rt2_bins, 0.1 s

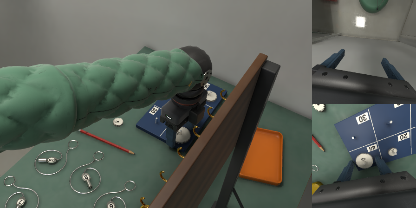R 592 -791 876, 0 1 -100, 100 0 0, 62. L 641 -23 1133, 0 0 -100, 0 100 0, 110. Camera 125 -1078 1564, 53 42 -73, 65 -76 4

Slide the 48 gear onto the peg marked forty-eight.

0 129 128 133 128 128 128 110 128 128 128 128 128 128 0
